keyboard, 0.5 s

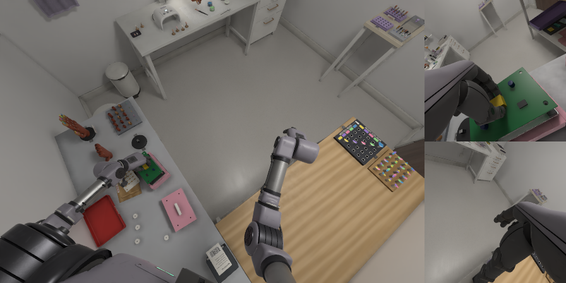R 336 737 279, 0 100 0, 38 0 93, 96, tips 15 -12 123, 26 105 124, 5 106 125, -16 106 122, -40 102 103. L -362 902 205, 0 100 0, -72 0 -69, 17, tips 15 -29 124, 22 -61 126, 5 -62 125, -12 -42 57, -28 -39 51. Base. Camera 1052, 0 93 36, 100 0 0

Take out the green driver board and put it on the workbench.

L> r6 s13 e2 x15 ring 0 -1 -1
